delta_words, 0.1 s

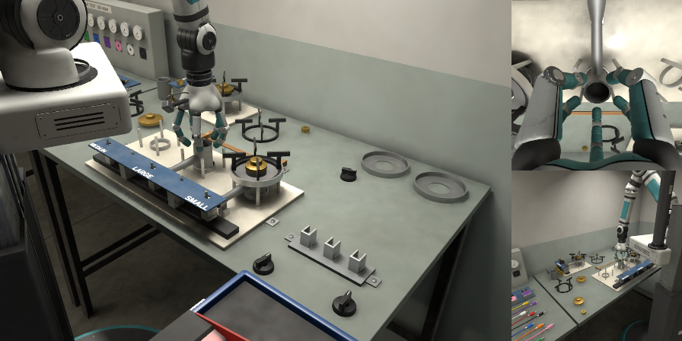R -130 507 1002, 0 100 0, 10 0 100, 58, tips 0 -37 146, 35 -11 147, 22 30 147, -22 30 147, -35 -11 147. Base. Camera 589, 0 51 86, 100 0 0

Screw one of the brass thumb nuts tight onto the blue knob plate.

R right 8 up 27 away 7 tipaway 0 close 2i499501500m499498500r501498500l502500500 B500500500
